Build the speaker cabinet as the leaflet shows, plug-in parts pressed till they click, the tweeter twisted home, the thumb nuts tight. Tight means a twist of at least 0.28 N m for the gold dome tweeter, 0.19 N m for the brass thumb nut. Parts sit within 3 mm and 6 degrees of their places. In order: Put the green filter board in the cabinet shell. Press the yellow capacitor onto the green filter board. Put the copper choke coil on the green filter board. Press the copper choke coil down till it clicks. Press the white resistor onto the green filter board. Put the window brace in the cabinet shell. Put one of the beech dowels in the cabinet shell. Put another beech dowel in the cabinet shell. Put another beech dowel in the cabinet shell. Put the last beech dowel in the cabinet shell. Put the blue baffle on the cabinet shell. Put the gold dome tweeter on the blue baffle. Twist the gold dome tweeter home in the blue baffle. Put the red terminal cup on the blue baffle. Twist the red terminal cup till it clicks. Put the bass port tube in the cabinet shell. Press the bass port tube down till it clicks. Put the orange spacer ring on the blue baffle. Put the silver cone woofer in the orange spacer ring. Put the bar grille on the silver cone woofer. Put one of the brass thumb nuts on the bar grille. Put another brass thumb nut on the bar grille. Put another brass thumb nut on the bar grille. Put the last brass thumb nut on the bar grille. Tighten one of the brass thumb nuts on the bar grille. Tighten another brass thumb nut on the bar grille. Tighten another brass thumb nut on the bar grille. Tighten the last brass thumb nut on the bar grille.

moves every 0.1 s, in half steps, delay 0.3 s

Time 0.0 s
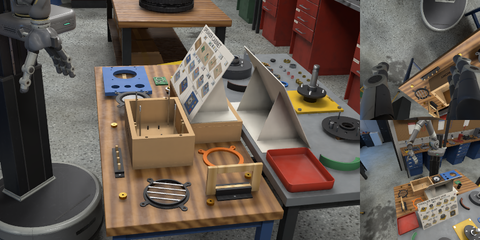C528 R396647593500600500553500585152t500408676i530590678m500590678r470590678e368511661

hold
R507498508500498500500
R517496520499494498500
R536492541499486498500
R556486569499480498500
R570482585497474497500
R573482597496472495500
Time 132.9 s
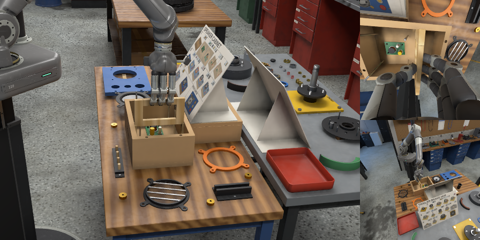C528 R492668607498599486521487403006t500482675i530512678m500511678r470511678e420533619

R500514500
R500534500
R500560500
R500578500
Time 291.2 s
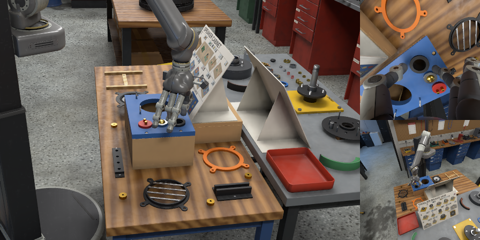C528 R508678597498600499453498412062t500456676i530615665m500542678r470608670e447547643

Ri500505496r500506495
hold
hold
hold
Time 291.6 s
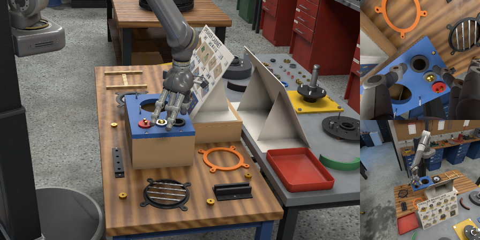C528 R508678597498600499453498412063t500456676i530623659m500542678r470622659e447546643

Rt500508500m500491500
Rt500512500m500488500
Rt500512500m500488500
R500498500t500512500m500488500
Rt500506500m500495500
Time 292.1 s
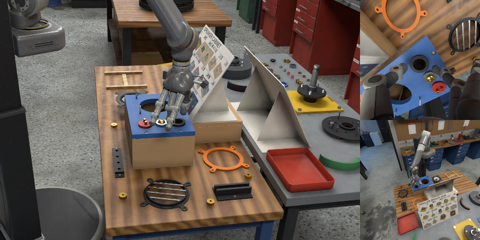C528 R508678597498600499453498412057t500458676i530624657m500539678r470625657e447546643

Rt500505500m500494500
Rt500501500m500499500
Rt500509497i500498502m500485495r500498501
Rt500503500i500500499m500499500r500500499
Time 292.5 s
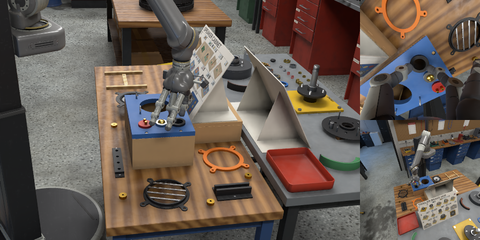C528 R508677597498600499453498412033t500470676i530624657m500526678r470625657e447546643

Rt500510497i500498501m500485495r500499501
R501504502498500501500t500499501i500501499m500506502r500502499
R501508502496500501500i500505496
R501514502496500499500i500505496
R500522500t500498501i500503497m500504501
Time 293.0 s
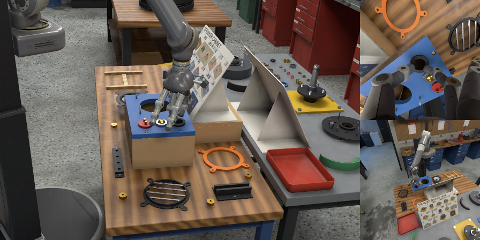C528 R508677597498600499453498412021t500475675i530623659m500519676r470623658e447546643

R500526500498500501500
R500534500t500497502i500501499r500502498
R499536498i500503497
Rt500499502i500502498m500494499r500501499
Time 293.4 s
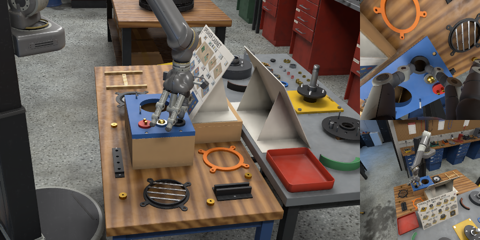C528 R508679597499600497453496412023t500476674i530624658m500523677r470623658e448547645

Rt500506499i500498501m500483495r500498502
Rt500514496i500495504m500472489r500494505
Rt500515495i500493505m500473488r500491507
R493526490t500487505i500504497m500517505r500504496
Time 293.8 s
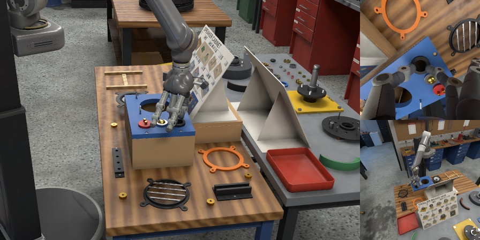C528 R508679597499600497453497412023t500477674i530622659m500524677r470623659e448548644

R492514486t500483507i500508494
R492500488t500481507m500522507
R496484495t500483506
R501476502t500486504i500505495
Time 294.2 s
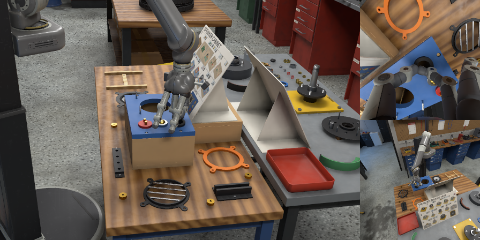C528 R509680599499600498454498411000t500484670i530612667m500503670r470616664e448548644

R501476502t500497501
R501486502t500505498
R502494499t500507498
Rt500506498
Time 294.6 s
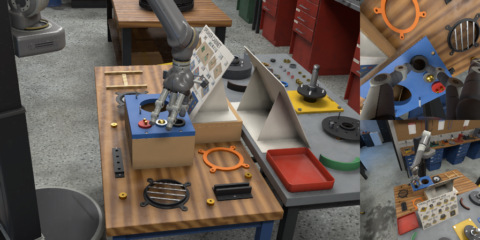C528 R508677597498600497453496412038t500465678i530621660m500526678r470625657e447546645

R498498501
R498498499
hold
hold
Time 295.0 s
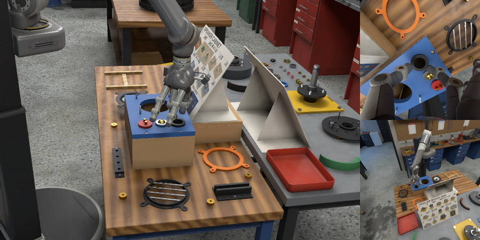C528 R508675597498600496453496412035t500468676i530624657m500526678r470625657e447545646

hold
hold
Rt500492503m500509503
Rt500471507m500530506
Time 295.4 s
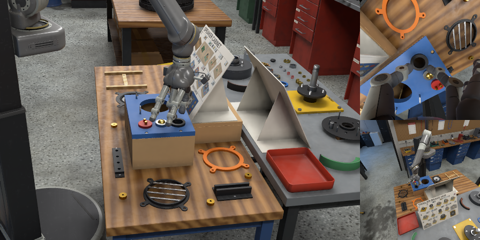C528 R508675597498600496453495412033t500470676i530624657m500526678r470625657e447545646

Rt500450504m500550503
Rt500446498m500553497
Rt500460494m500538494
Rt500477493m500519495
Rt500489496
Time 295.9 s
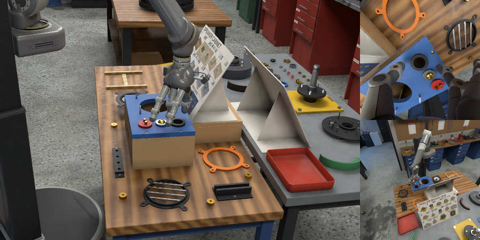C528 R508675597498600496453495412101t500439683i530624657m500563684r470625657e447545646

Rt500495498
R501498502500498500500t500502499m500496500
R500490513500490500500t500511500m500488500
R496478528500476500500t500511500m500488500
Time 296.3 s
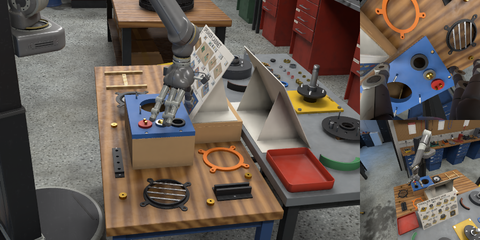C528 R508675597498600496453495412152t500410677i530624657m500590678r470625657e447545646

R493460552498454501500t500511499m500489499
R489444574498432501500t500508499m500489499e457438524
R490432591496418501500t500507500m500489500e445430525
R492430597496410501500t500506500m500488500e442434528
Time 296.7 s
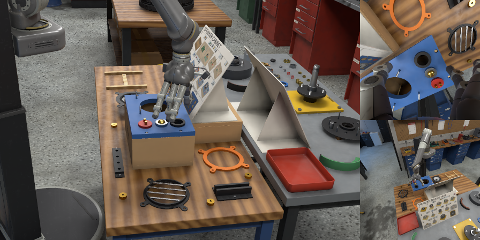C528 R508672600498600496462496408139t500417677i530624657m500579679r470625657e445542647

R495430600498408501500t500507500m500487500
R495430602498408501500t500507499m500488500
R497430601498408499500t500508499m500488500
R499432601498406499500t500508500m500487500
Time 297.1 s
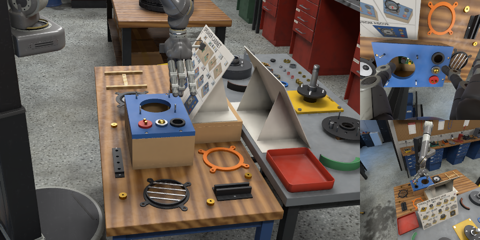C528 R506656621503600493530492405115t500426676i530624657m500565678r470625657e434527653

R502434597498406501500t500509500m500488495
R504438597500408500500t500510500m500488490
R507448598501408498500t500510500m500487483
R509460600501406498500t500510500m500489487
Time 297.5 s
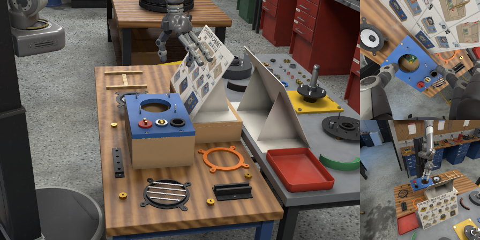C528 R506643641508599494580490442095t500434676i530625657m500552678r470625657e420516658

R513470598501404498500t500510500m500489492
R517478597501404498500t500512494m500490498
R519482597504406499500t500512489m500494499
R519482599504406499500t500512485m500495500
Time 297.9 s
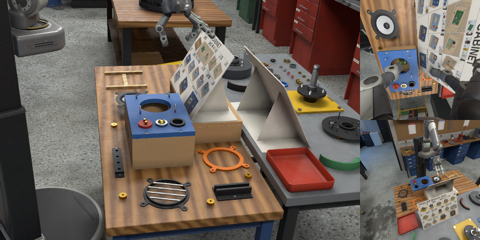C528 R507630666512599502597488519065t500445676i530625657m500533661r470625657e414512659

R523480597503406497500t500513487m500496500e539524490
R525480597504406499500t500510491
R527482596504406499500t500507496
R530482598504404499500t500505499
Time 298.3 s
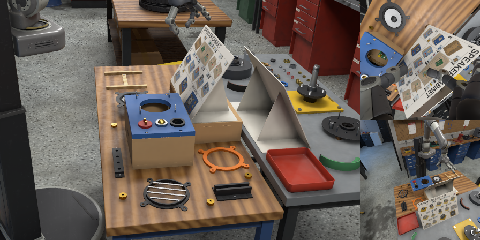C528 R511626688508599511558486580041t500461664i530625657m500525660r470625657e417514659

R532482597504406501500t500505501
R532482593504410501500t500503500m500499499
R531484581504422501500t500506499i500497503m500493497r500497503
R524488566502438501500t500503500i500501500m500500499r500500501
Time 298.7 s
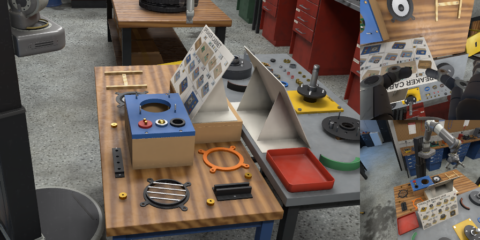C528 R517621710498599516490484598029t500470657i530625657m500523660r470625657e430523659

R515492543502458499500t500504499i500498502m500495498r500498502
R510496526502476499500t500501501i500501499m500503502r500501499
R505498511500490500500
R502500501500496500500r500503497
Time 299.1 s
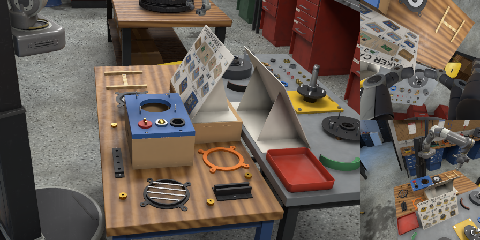C528 R523618726488598515440481578022t500475658i530624657m500520659r470624657e443538669

R500500500
Rm500501500
Rr500504496
B500500505
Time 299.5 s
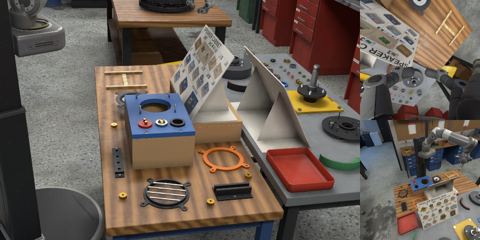C528 R524618729487598514434481572023t500475658i530624657m500522660r470622659e446542673

B500500512
B500500521
B500500530
R499500502 B500500538
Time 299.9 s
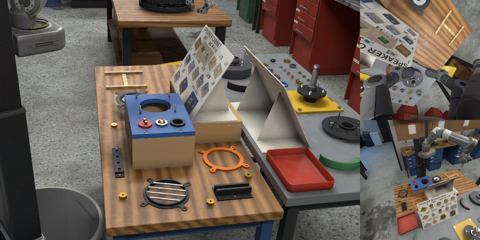C528 R524618729487598514434481572024t500475658i530625657m500522660r470622659e446542673

B500500545
R499500502 B500500552
B500500558
B500500563
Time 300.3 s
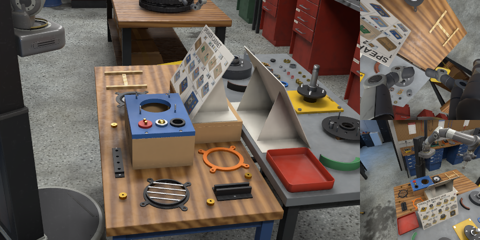C528 R515618747485598513427480565024t500475658i530625657m500522660r470622659e444542681

R498498501 B500500568
B500500573
B500500576
R498500501 B500500578
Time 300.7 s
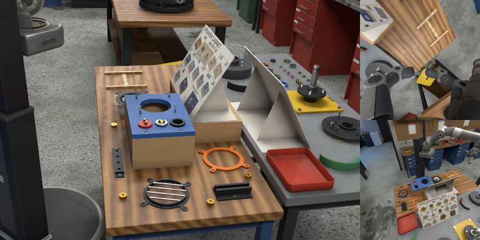C528 R494618775483598510416480550024t500475658i530625657m500522660r470622659e437542696

B500500580
B500500581
B500500580
B500500578
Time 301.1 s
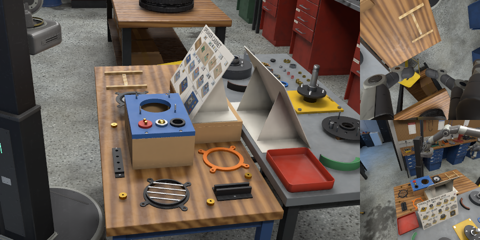C528 R466617801482598506407481532024t500475658i530625657m500522660r470622659e425542714

B500500576
B500500573
B500500569
B500500563
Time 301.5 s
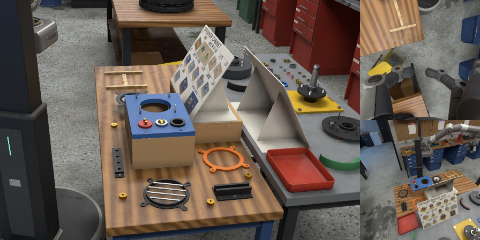C528 R421617826481598501402481505024t500475658i530625657m500522660r470622659e407542730

B500500558
R502500499 B500500552
R502500499 B500500545
B500500538
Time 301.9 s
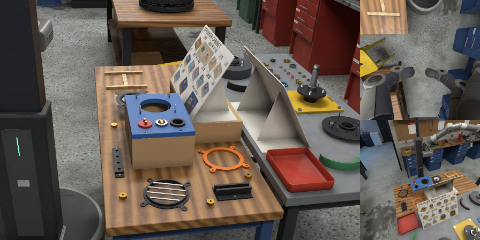C528 R383617836481598497403481485024t500475658i530625657m500522660r470622659e389542739

R504500499 B500500530
B500500521
B500500512
R504500501 B499500505
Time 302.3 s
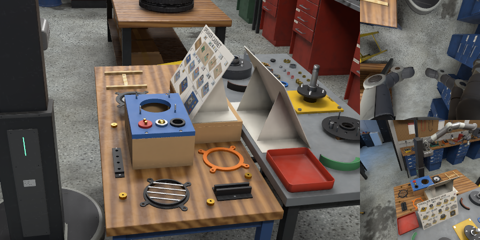C528 R359618838482598494406481472024t500475658i530625657m500522660r470622659e377542743

B493500501
B482500499
B470500499
R500494494 B459500499
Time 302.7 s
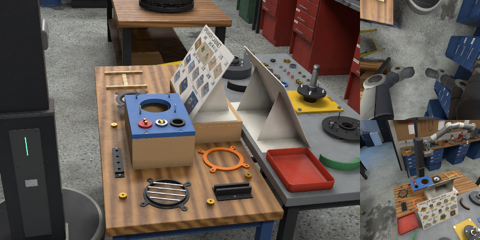C528 R353618838482598494407481469024t500475658i530625657m500522660r470622659e373542744

B450500499
B443500499
B439500499
B437500499
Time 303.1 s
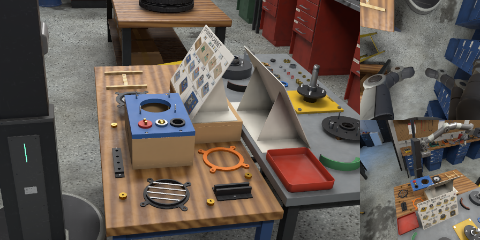C528 R357618824482598494407481469024t500475658i530625657m500522660r470622659e376542732

B438500499
B441500500
B447500500
B454500500
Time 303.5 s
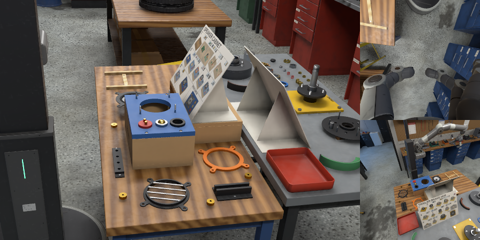C528 R363617801482598494407481469024t500475658i530625657m500522660r470622659e382542706

R499502502 B463500500
B475500500
B487500499
B496500498
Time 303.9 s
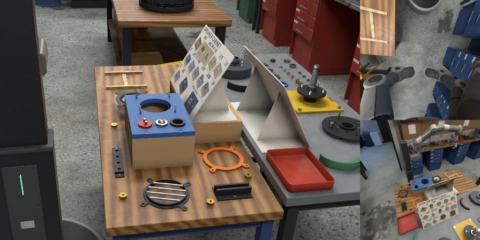C528 R370617775482598494407481469024t500475658i530625657m500522660r470622659e388542683

B500500494
B501500488
B500500481
B500500474
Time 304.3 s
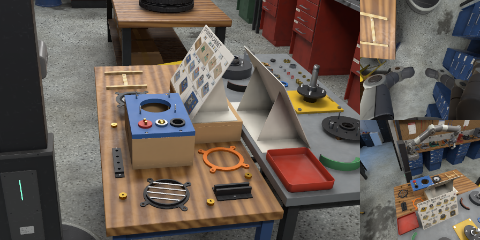C528 R372617770482598494407481470024t500475658i530625657m500522660r470622659e390542676

R502500499 B500500468
B500500463
R502500499 B500500457
B500500451
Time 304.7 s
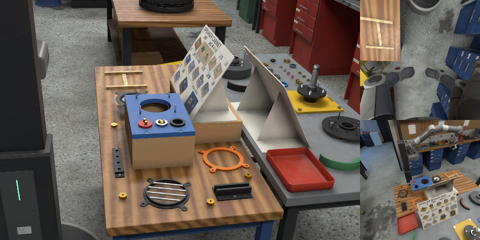C528 R384617770481598495405481476024t500475658i530625657m500522660r470622659e395542675

R504500499500502500500 B500500446
B500500442
B500500437
B500500432
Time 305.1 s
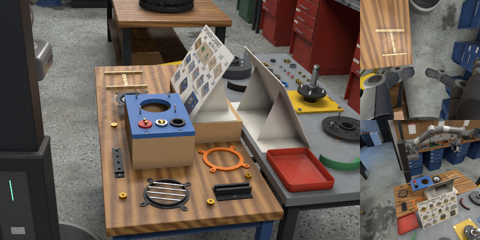C528 R410618766481598498402481490024t500475658i530625657m500522660r470622659e407542671

B500500429
B500500426
B500500424
B500500421
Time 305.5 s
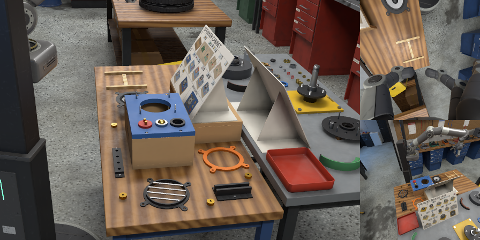C528 R446618755481598502402481510024t500475658i530625657m500522660r470622659e423542662

R502500499 B500500420
B500500418
B500500417
B500500417
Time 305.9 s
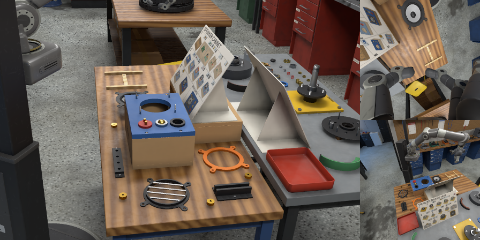C528 R484618732482598506408481533024t500475658i530625657m500522660r470622659e440542648

B500500417
B500500418
B500500419
B500500421
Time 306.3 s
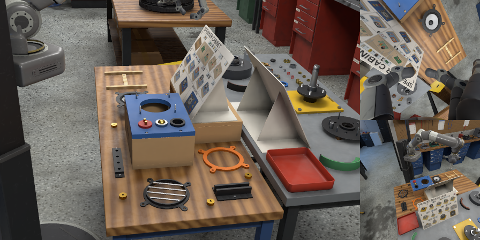C528 R518618698484598511419481555024t500475658i530625657m500522660r470622659e454542628

B500500423
R498498501 B500500426
B500500430
B500500433
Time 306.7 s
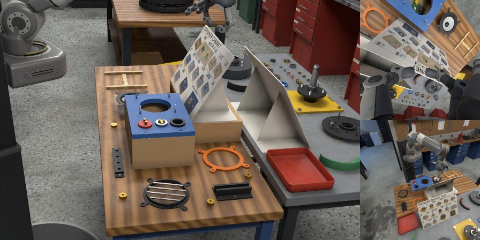C528 R542618658487598514435481574024t500475658i530625657m500522660r470622659e462542606

B500500437
B500500442
B500500447
R499500502 B500500452
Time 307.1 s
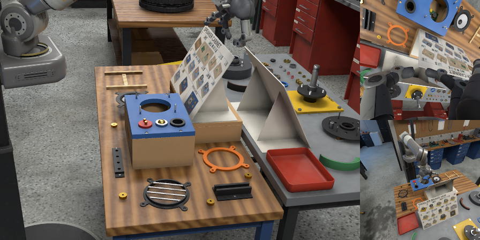C528 R553617625490598517451481585024t500475658i530625657m500522660r470622659e465542586

B500500457
B500500463
R501500502 B500500469
B500500475
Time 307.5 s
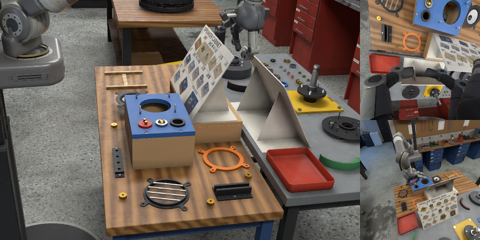C528 R557617591493598518467480592024t500475658i530625657m500522660r470622659e464542570

B500500481
B500500488
R499500502 B500500494
hold
